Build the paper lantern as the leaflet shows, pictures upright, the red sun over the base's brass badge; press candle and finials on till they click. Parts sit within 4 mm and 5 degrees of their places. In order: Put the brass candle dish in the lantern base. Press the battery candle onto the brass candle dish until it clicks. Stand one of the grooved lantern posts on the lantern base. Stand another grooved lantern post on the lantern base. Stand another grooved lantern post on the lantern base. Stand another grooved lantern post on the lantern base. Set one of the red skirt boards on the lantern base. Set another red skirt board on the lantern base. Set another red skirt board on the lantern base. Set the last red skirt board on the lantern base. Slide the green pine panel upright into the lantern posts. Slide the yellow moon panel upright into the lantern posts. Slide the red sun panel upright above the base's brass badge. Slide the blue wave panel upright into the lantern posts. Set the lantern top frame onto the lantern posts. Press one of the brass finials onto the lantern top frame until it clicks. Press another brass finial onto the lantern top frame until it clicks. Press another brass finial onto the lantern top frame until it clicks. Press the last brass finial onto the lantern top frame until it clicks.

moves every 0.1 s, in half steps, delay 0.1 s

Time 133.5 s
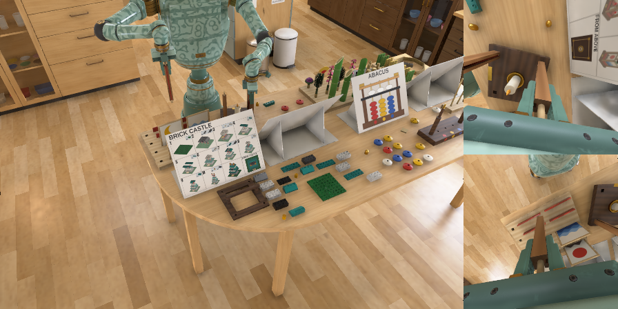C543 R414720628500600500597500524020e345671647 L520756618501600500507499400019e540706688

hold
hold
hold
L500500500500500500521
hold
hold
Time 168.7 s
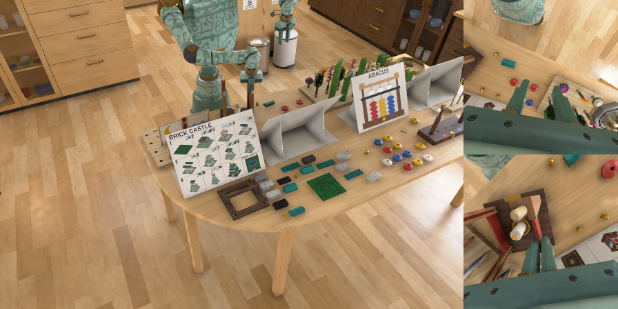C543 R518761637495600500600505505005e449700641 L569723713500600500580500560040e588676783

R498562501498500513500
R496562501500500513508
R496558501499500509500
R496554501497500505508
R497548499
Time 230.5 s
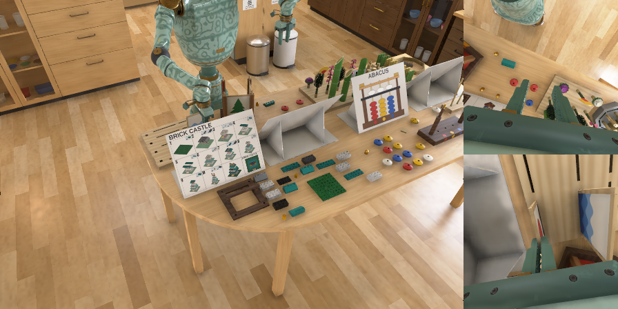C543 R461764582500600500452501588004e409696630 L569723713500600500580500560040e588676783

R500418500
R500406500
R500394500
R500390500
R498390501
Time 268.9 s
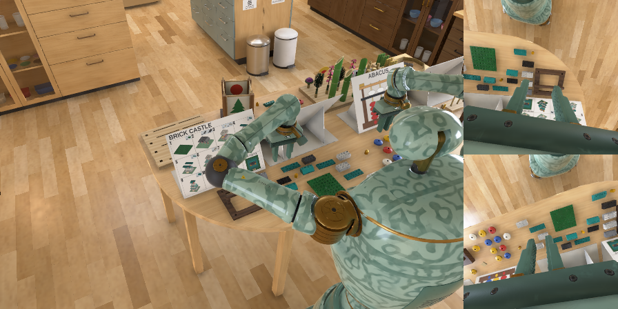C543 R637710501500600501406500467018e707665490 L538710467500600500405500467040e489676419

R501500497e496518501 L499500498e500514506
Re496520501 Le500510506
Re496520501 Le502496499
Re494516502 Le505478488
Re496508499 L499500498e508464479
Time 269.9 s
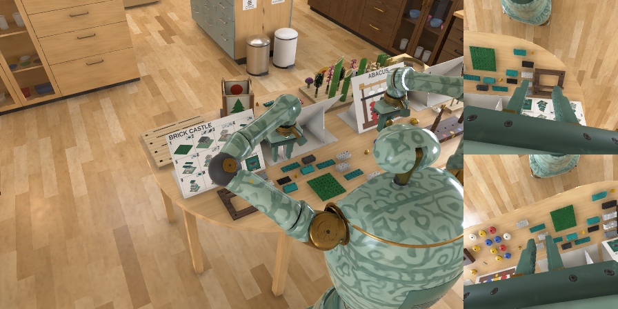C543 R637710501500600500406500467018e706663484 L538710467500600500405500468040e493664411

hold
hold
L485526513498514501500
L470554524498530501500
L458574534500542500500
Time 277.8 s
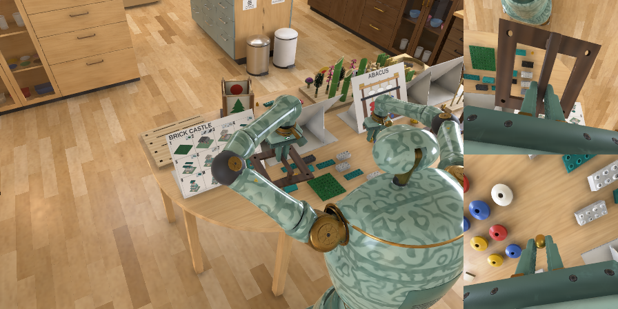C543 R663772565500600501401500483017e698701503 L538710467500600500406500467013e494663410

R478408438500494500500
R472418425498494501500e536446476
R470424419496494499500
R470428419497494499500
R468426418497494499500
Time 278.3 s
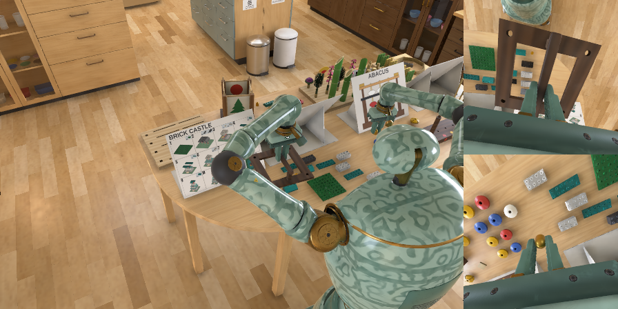C543 R657752548500600502402500479017e708688496 L538710467500600500406500467013e494663410

R470428417496494501500
R469428415498494501500
R469428415497494499500
R469426415497494499500
R467426416497494499500
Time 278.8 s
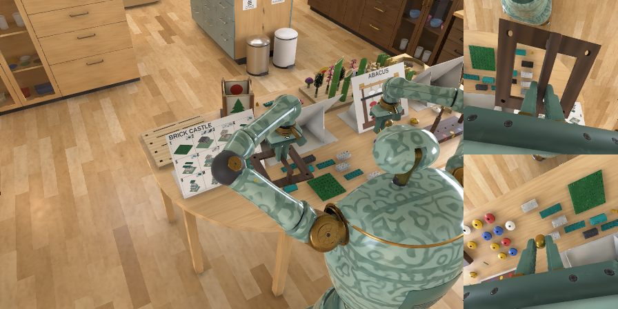C543 R648733526500600501404500473017e711677490 L538710467500600500406500467013e494663410

R468428418498494501500
R468430418498494501500
R471432421497494499500
R476444436497496499500
R483460453498496501500
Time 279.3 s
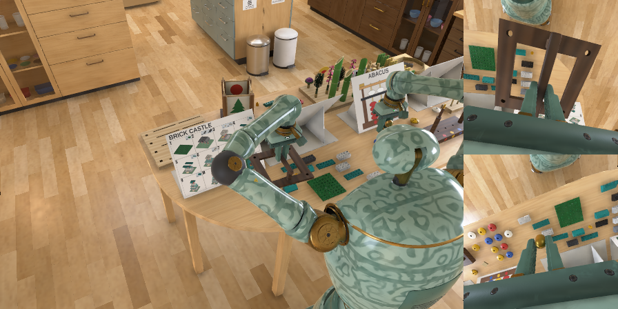C543 R640714506500600501405500469017e708664484 L538710467500600500406500467013e494663410

R490478474
hold
hold
hold
hold
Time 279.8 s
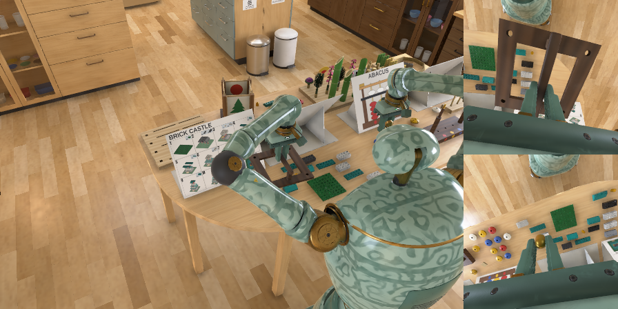C543 R638710501500600501406500467017e707662483 L538710467500600500406500467013e494663410

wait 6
R501494497 L501492497
R501478497e499476490 L501478497e505480496
R503460495e500458485 L503460497e508460493
R503452495e498450488 L503450495e510450491
R501454497e497454490 L501452497e510450491
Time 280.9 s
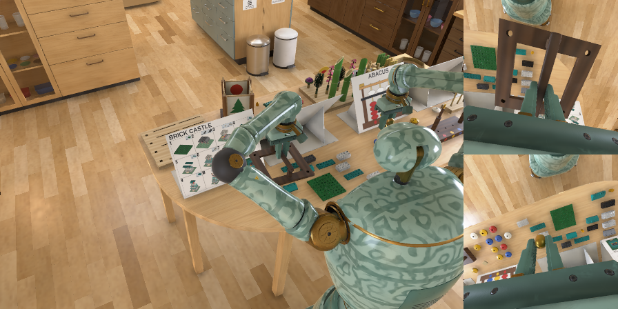C543 R638703501500600501406500467017e707654480 L538703467500600501406500467013e496656409

R499464503e496460495 L499464503e507458496
R499480503e497474499 L499480503e504472499
R499492503
L500498500
R500498500
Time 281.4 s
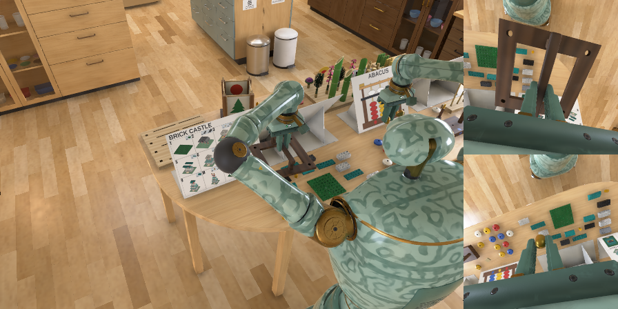C543 R638698501500600500406500467017e707649480 L538698467500600500406500467013e496650408

hold
hold
hold
B500503498
B500508495
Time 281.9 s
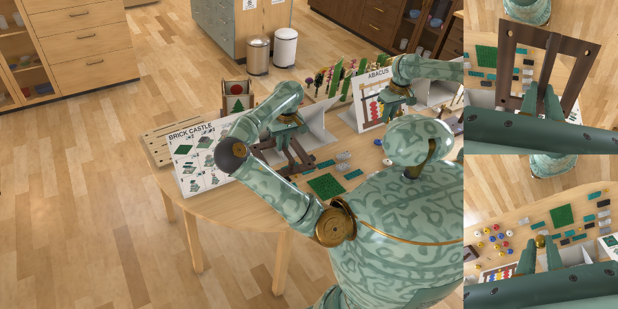C543 R638698501500600501406500467017e706649479 L538698467500600501406500467013e496649408

B501512493
B501516491
B501520488
B502524485
B503528483
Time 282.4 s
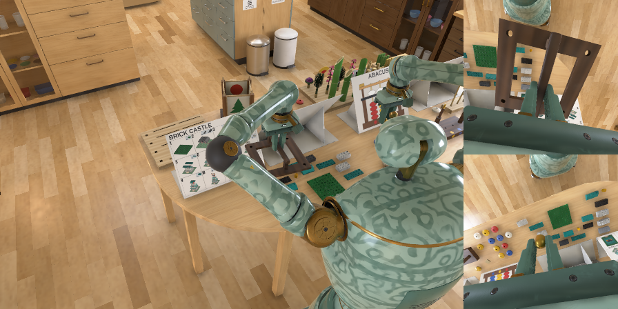C543 R634698498500600500404500471017e701649473 L533698468500600500405500470013e488649411

B503531481
B503536478
B503539476
B503542474
B503545473
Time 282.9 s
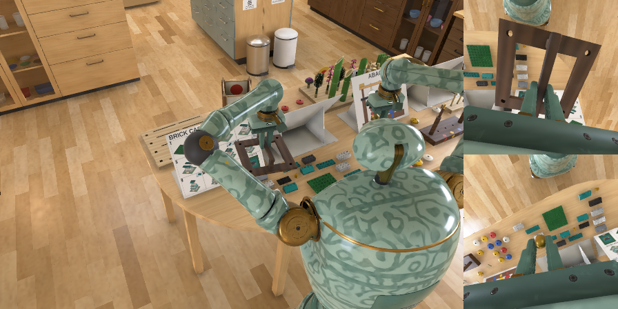C543 R624698493500600501402500478017e688649462 L521698470500600500402500478013e471649417

B504548471
B505551469
B505554467
B505556466
B505559464
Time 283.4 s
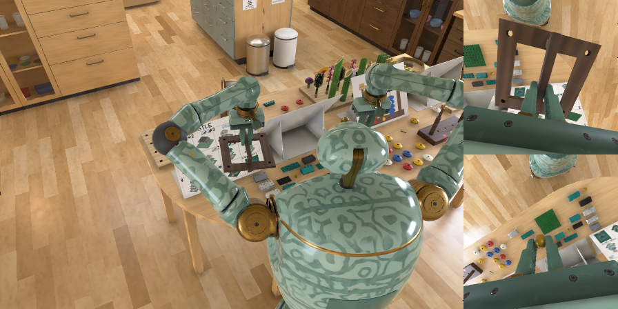C543 R609698486500600501401500490017e669649447 L504698476500600500401500489013e448649429

B506560463
B506562462
L498500501 B506562462
B506565460
B506565461
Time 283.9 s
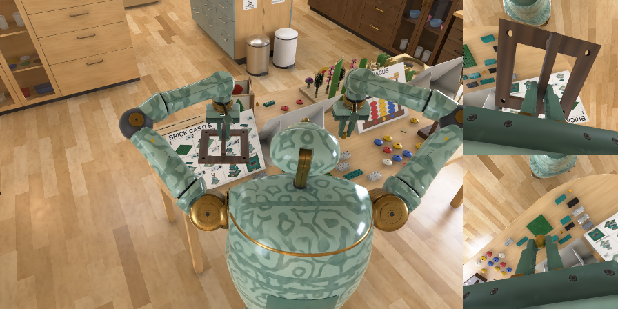C543 R590698480500600501400500504017e643649433 L485698485500600500400500504013e422649447

B506565461
B507567459
B507566460
B506565461
B506565460
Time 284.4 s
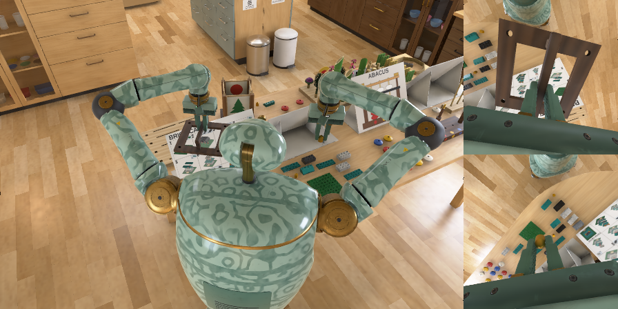C543 R566698476500600501402500520017e614649422 L463698499501600500402500520013e397649469

B506564460
B506564461
B506561463
B506561463
B505559464
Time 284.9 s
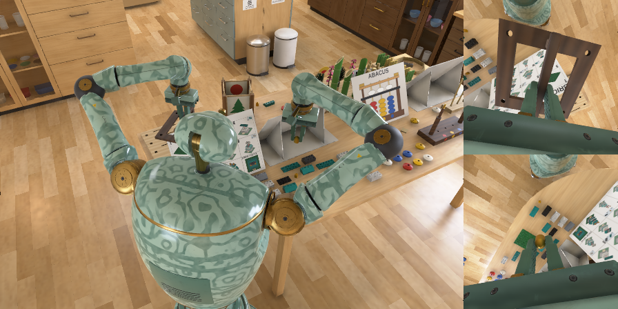C543 R548698476500600501406500533017e586649416 L449698512501600500406500533013e378649494

B505557465
B505555466
B505553468
B504549471
B504547472
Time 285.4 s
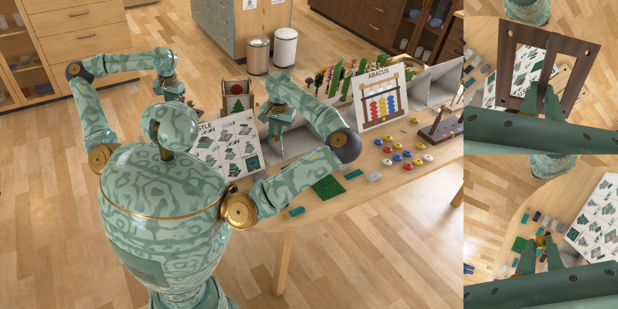C543 R530698479500600501411500545017e560649414 L436698527501600500410500545013e364649517

B504543474
B503541475
B503537477
B503533480
B502529483
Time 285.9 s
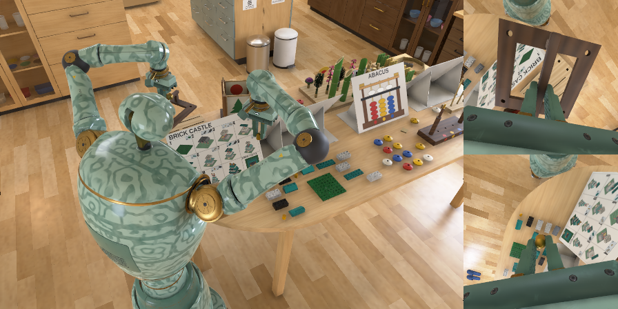C543 R517698482500600501415500553017e542649415 L428698538501600500415501553013e356649535

B502525484
B502521487
B501518489
B501513492
B501509495
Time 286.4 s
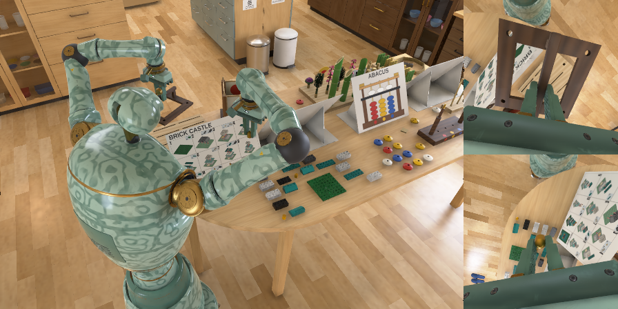C543 R511698484500600501418500557017e533649415 L424698545501600500418501557013e352649544

hold
B500502498
B499503498
B499505496
B499508494
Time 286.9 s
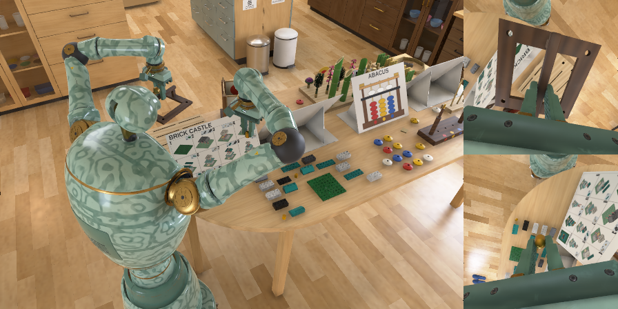C543 R509698484500600501419500558017e531649415 L424698546500600500418500558013e351649546

B498511492
B498513490
B498516487
B497519485
B497522483
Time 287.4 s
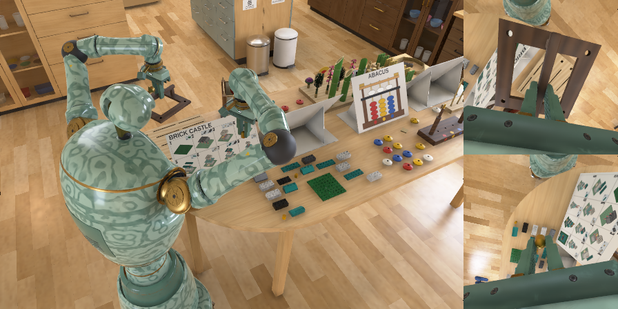C543 R505698483500600501421500561017e523649414 L422698549501600500421500561013e349649552

B497525481
B496527480
B496530478
B496533475
B495535473
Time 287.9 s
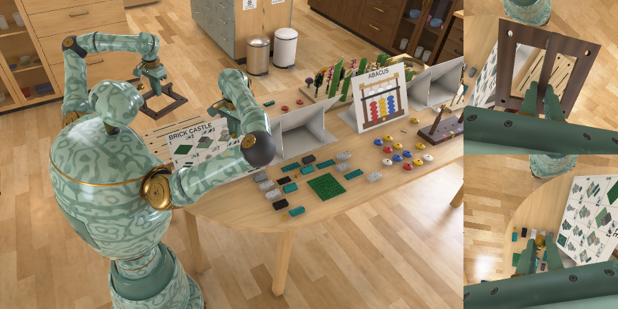C543 R496698483500600501426500567017e507649412 L418698554500600500426500567013e345649564

B495537472
B495539471
B495542468
B495543467
B494545466
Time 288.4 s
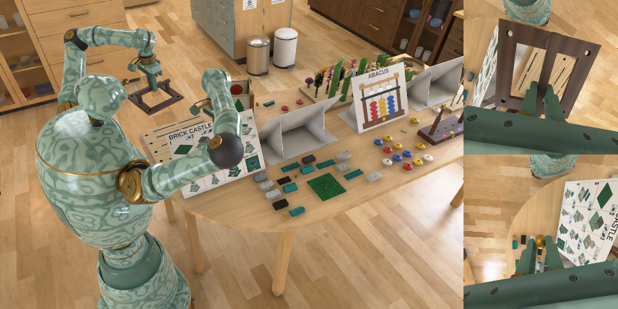C543 R482698484500600501434500575017e485649412 L413698563501600500434500575013e342649582

B494547464
B494549463
B494551462
B494552460
B494553459
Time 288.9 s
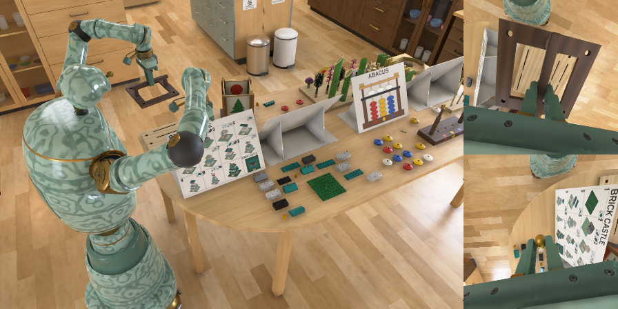C543 R465698487500600501445500583017e458649415 L408698575501600500445500583013e340649603

B494555459
B494556458
B493557456
B493557457
B493558456
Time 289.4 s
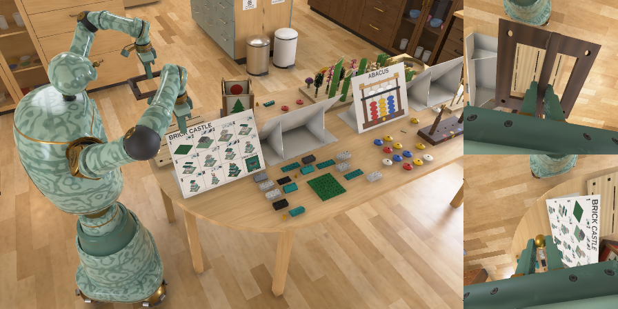C543 R447698493501600500459500591017e429649423 L404698589501600500459501591013e342649628

B493560455
B494560455
B494560455
B493560454
B493560454
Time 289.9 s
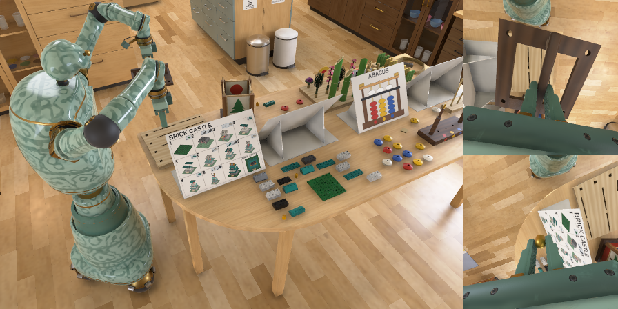C543 R428698503500600500477500597017e399649437 L403698606500600500476500597013e349649654

B493559455
B493560455
B493560455
B494558456
B494557457
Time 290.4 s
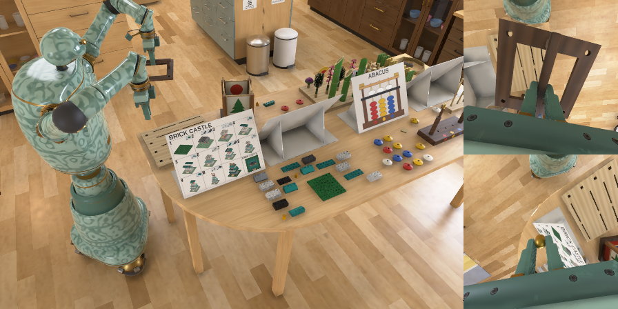C543 R413698515501600500492500600017e372649456 L405698621500600500491501600013e359649677

B493557457
B493556457
B494555458
B494555459
B494553460
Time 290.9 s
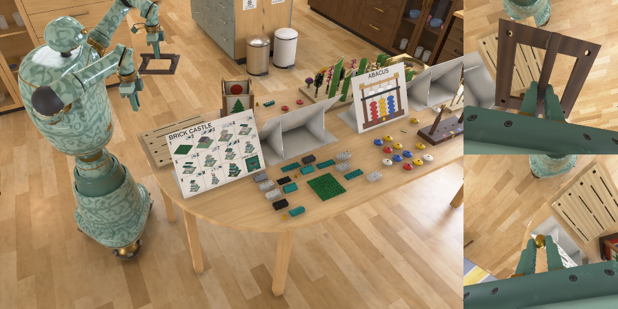C543 R400698529501600500508500600017e350649477 L408698634500600500507500600013e372649698

B494551461
B494550462
B494547464
B494546465
B495545467
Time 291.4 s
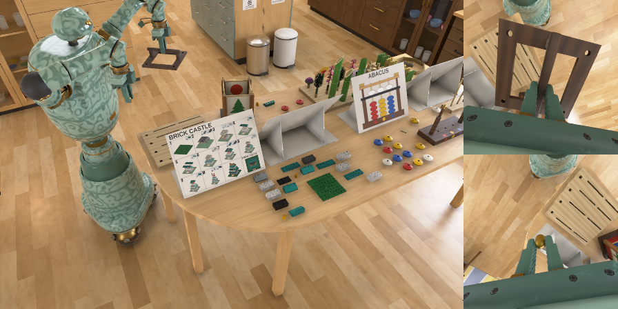C543 R390698543501600500522500598017e334649499 L414698646500600499522500598013e387649714

B495543468
B495540470
B495538471
B495535473
B496533475
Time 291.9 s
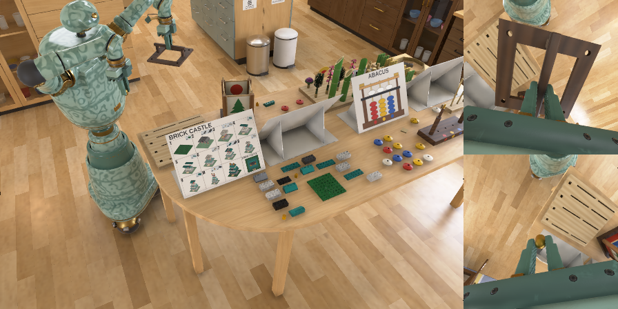C543 R384698556501600500533500594017e323649518 L419698656500600499533500594013e400649726

B496531477
B496529478
B497525480
B497523482
B497521485
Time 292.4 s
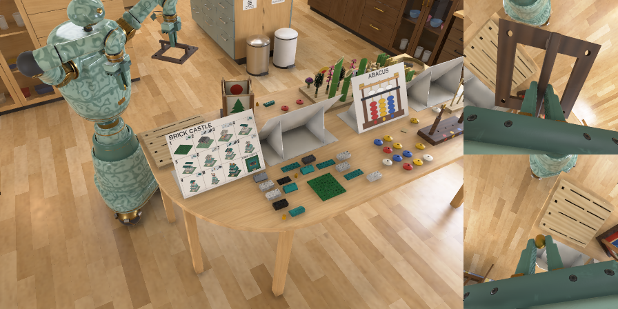C543 R380698565501600500541500591017e317649531 L424698662500600499541501591013e410649733

B497518486
B498515488
B498512491
B499509493
B499507495
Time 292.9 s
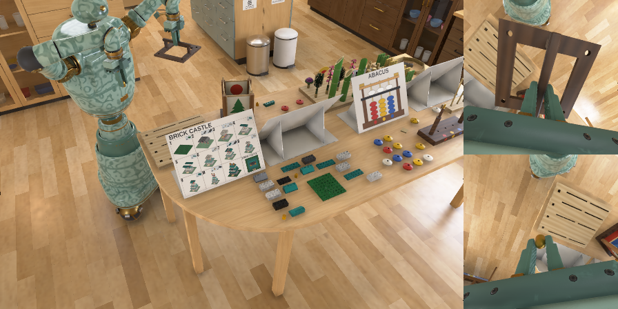C543 R379698571501600500545500589017e314649539 L427698665500600499545500590013e416649736

hold
B500503498
B503507497
B507515494
B510524491
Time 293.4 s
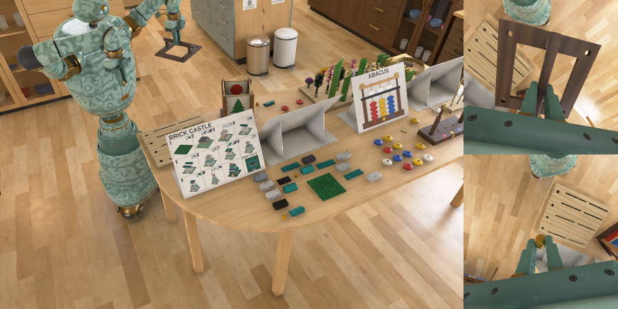C543 R379698572501600500546499589017e315649542 L428698665500600500546500589013e420649738

B514532487
B518541483
B521548481
B523553479
B525557477
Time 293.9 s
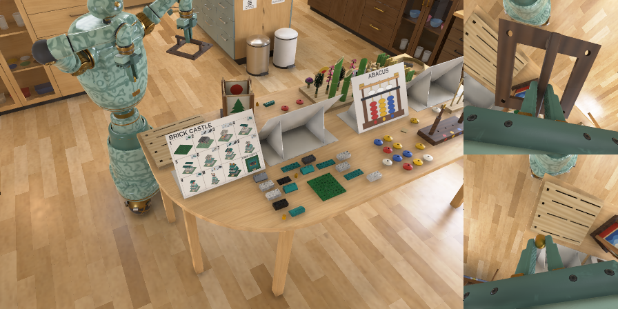C543 R392698583501600500551500586017e327649557 L446698673500600500551500586013e443649746

B527561475
B527561475
B528564474
B527562475
B526560476
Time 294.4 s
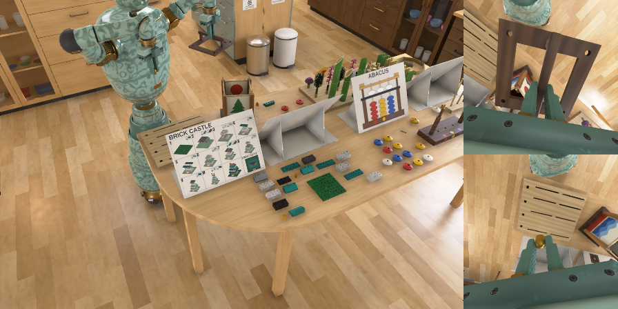C543 R415698600501600500560500580017e346649579 L478698684500600499559500580013e479649756

B525556477
B523552479
B520546482
B517539484
B513530488
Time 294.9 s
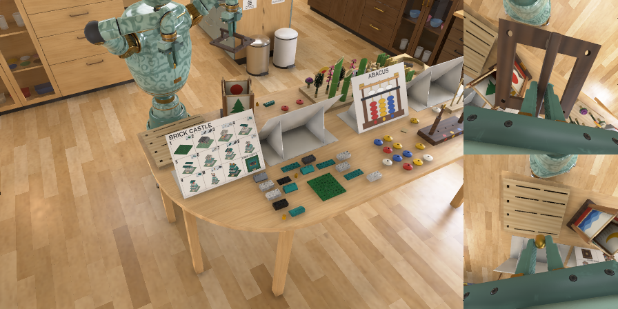C543 R432698609500600500565500576017e362649594 L501698689500600499565501576013e508649761

B509522491
B505512495
hold
hold
hold
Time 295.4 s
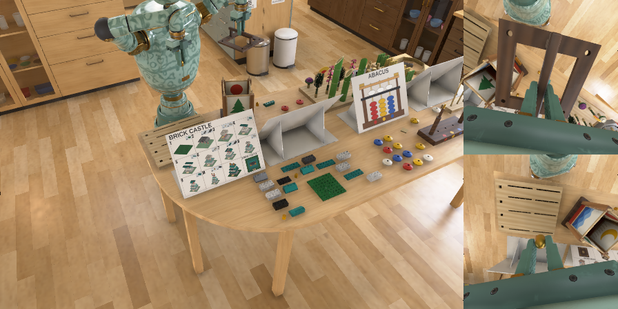C543 R437698612500600500567500574017e366649598 L508698690500600499567501575013e515649762

hold
hold
L492504473500488500500
L481510441500476500500
L474516418500468500500
